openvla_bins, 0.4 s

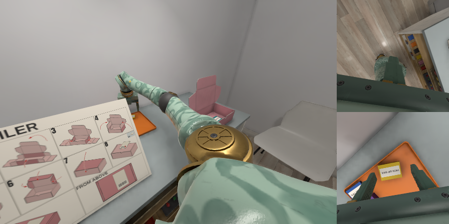R -242 -15 738, -6 73 68, 98 -10 19, 76. L -321 354 -66, -17 82 55, 3 -56 83, 0. Base. Head -73 31. Camera 428, 0 -86 -51

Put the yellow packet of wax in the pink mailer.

124 145 132 128 128 128 176 128 128 128 128 128 128 0 128 128 128 128 128
